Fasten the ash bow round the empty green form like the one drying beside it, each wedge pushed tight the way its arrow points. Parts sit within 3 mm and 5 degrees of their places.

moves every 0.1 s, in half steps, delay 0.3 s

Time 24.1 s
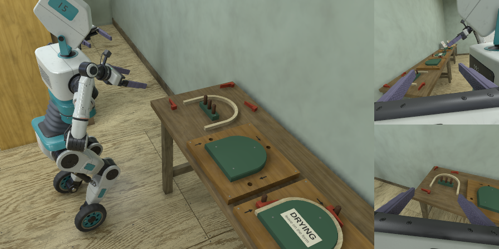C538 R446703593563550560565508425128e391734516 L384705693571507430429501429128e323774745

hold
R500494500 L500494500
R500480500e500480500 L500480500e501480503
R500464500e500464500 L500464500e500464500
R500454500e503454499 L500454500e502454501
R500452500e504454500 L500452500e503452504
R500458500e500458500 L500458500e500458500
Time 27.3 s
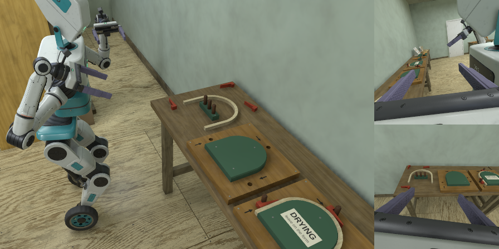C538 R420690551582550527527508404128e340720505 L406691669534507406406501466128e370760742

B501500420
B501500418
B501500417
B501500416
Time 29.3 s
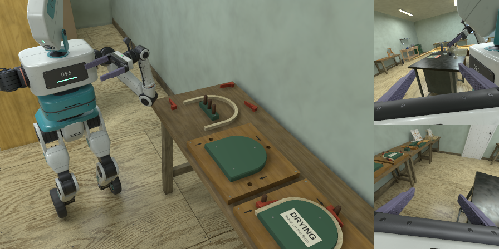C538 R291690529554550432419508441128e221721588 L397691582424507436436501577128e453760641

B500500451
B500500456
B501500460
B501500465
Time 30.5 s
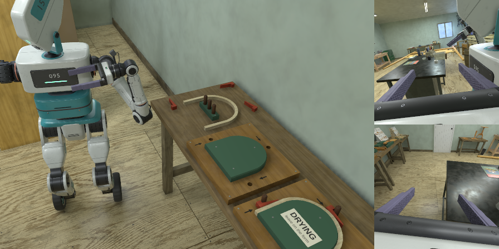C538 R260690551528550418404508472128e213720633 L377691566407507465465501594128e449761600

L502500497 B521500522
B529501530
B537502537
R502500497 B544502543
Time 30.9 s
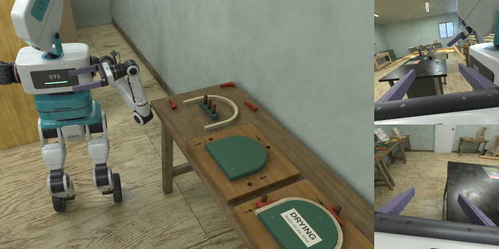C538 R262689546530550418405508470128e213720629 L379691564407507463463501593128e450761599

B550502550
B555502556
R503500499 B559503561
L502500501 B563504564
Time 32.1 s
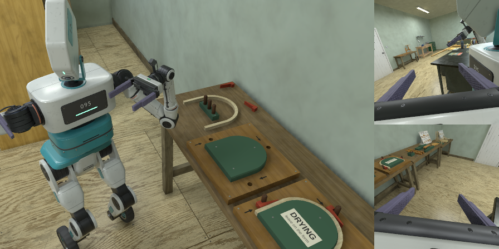C538 R350690451567550445433508426128e262720503 L442691526439507421421501561128e484760592

B557503558
B552503553
L499500502 B547502548
B540502541
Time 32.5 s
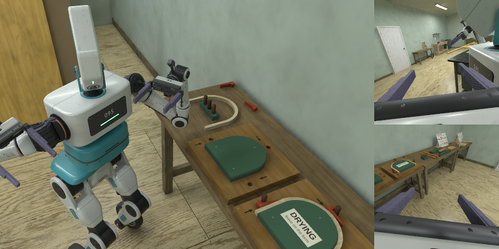C538 R395690430577550459449508414128e299720462 L470691521456507411410501544128e498760595

B533501533
B525501526
B518500518
R496500500 L498500499 B510500510
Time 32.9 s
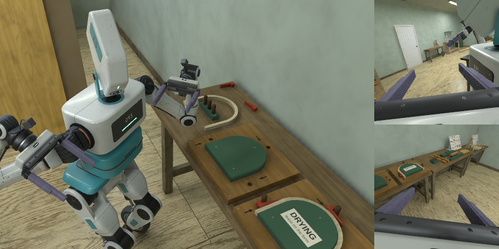C538 R428690420581550470462508408128e330720438 L489691521468507405405500532128e507760598

hold
hold
hold
hold
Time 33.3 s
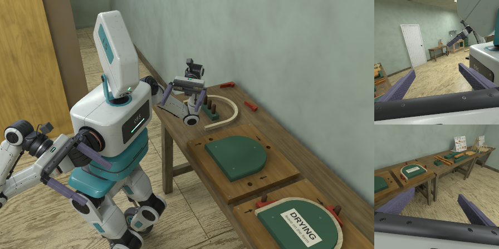C538 R439690418583550474466508406128e344720429 L496691522473507404404500527128e511760600

hold
hold
L507492513503496499500
L515484527505490498500
L526472544508484498500
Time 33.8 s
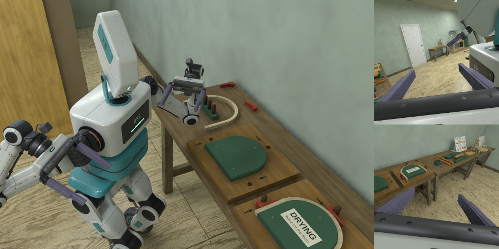C538 R438690418583550474466508406128e344720429 L496691522473507404404501527128e511761600

L535464561512480500460
L542456573514474499460
L545450580515472497460
L547448585516472500500
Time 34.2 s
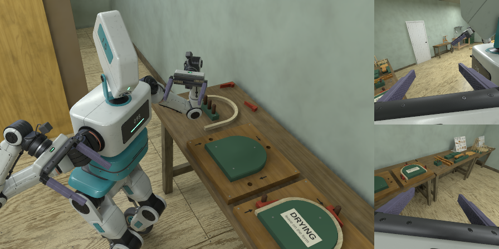C538 R438690418583550474466508406128e344720429 L500687529482512402402500518128e514755606

L548448586516470500500e492410573
L548448586516470500460
L547448585517470503460
L546450587516470504500
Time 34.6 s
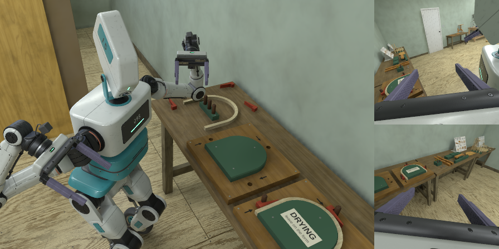C538 R438690418583550474466508406128e344720429 L510676547502524403400500498098e517736623

L546450587516470504500
L541458578514474503500
L535468572510478503500e395432565
L534476571510478503500e385434555
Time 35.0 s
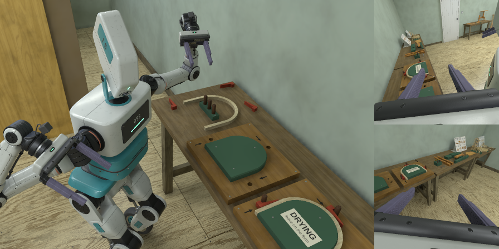C538 R438690418583550474466508406128e344720430 L519666564520535408402500478069e509716639

L537486582510476503500e407450535
L533498589510478503500e454474513
L528516582507482504500e502506501
L522530567507484504500e519526499
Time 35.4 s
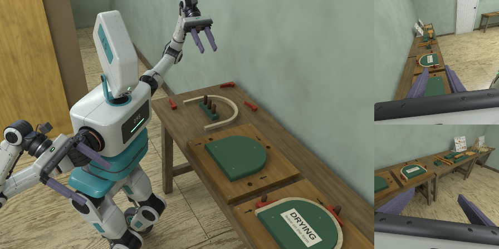C538 R438690418583550474466508406128e344720429 L528658583536545418409500459048e487700653

L519534561507484504500e492522507
L515544563507484504500e444512519
L514556570507484504500
L515568572509482505500
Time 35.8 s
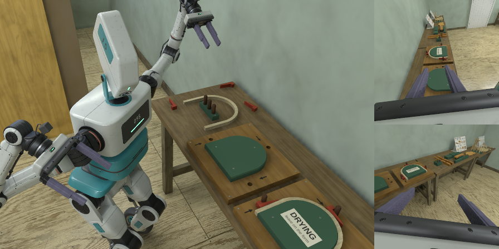C538 R439690418583550474466508406128e344720429 L534662600545550426415500448048e483700655

L516576575510480508500
L515582577510480508500
L513584576508480507500
L511588575508478507500
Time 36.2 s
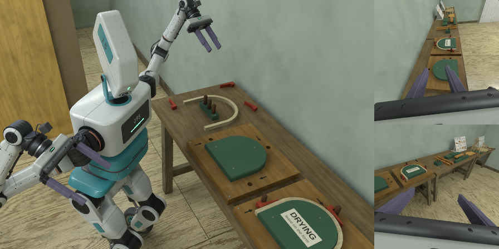C538 R438690418583550474466508406128e344720429 L537675615552555435422500437048e468703659

L509588574509478509500
L509590571509478509500
L510590569507480508500e460524494
L508590568507480508500e467526493
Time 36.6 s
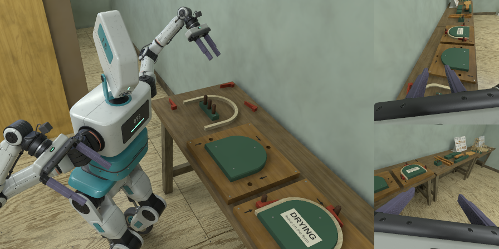C538 R438690418583550474466508406128e344720429 L540694632558561447433500426048e453708660

L509592567507478508500
L508594564506478510500
L508594564506480510500
L508594564506480510500
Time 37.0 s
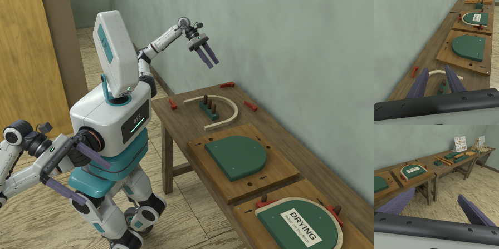C538 R438690418583550474466508406128e344720429 L542711645561567457443500418048e444713658

L506594563506478510500e487514495
L504594559504478509500
L506594556504480509500
L507594554504480509500
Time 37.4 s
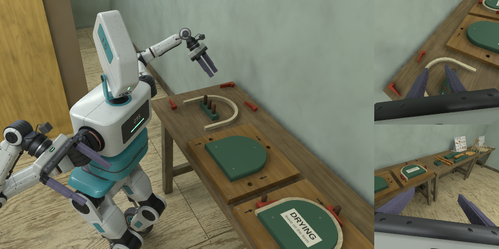C538 R438690418583550474466508406128e344720429 L544734661562573471458499409048e438716657

L507588550504480509500e503510499
L505578540502482508500e509514500
L508566532503486506500
L508556523503490506500
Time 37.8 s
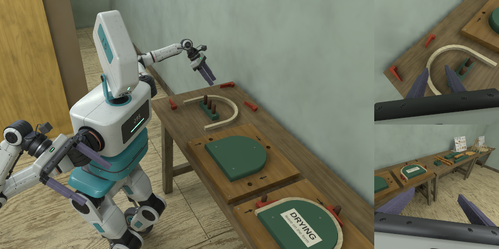C538 R438690418583550474466508406128e344720429 L545755673560578482473499404048e437719656

L507544516502490505500
L506532510501492503500
L502522508
L500512504502498501500
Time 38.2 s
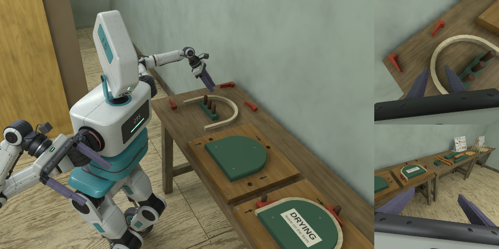C538 R438690418583550474466508406128e344720429 L547768679558581489481500402048e439721656

hold
L500500500
hold
hold
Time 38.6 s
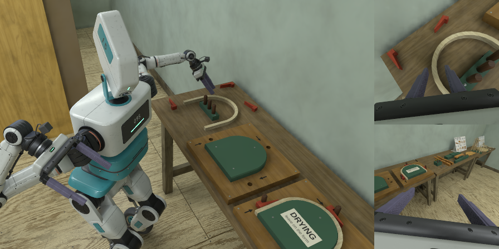C538 R438690418583550474466508406128e344720429 L548773681557582492485500401048e440721656

L503506502
L510518508
L514528508
L517538507e518514501
L516540504500498500500e516516500
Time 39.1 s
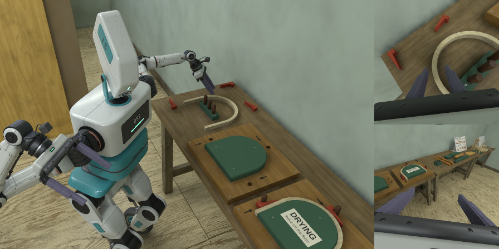C538 R438690418583550474466508406128e344720429 L548774681557582492485500401048e440721657

L514536503e516514500
L512528500
L507520499500500500460
L503512499500500500460
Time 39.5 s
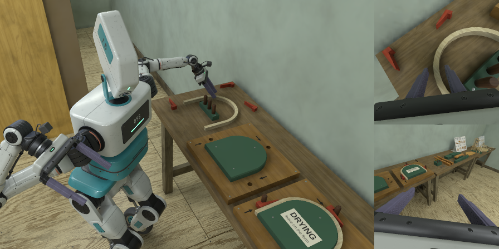C538 R438690418583550474466508406128e344720429 L551782682557582492486500401048e444723657

L500506500500500500460
L500504500
L500502500500500500460
L500500500500500500479
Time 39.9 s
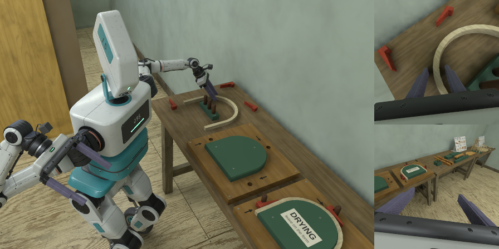C538 R438690418583550474466508406128e344720429 L553786682557582492486500401048e446725657

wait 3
L500490500
L500480500
L502464497
L503450495
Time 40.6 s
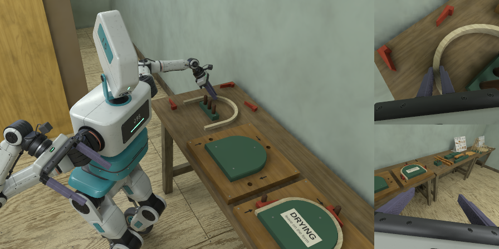C538 R438690418583550474466508406128e344720429 L553787682557582492486500401018e446725657

L506434485e501488503
L511424476
L521418462
L528422445
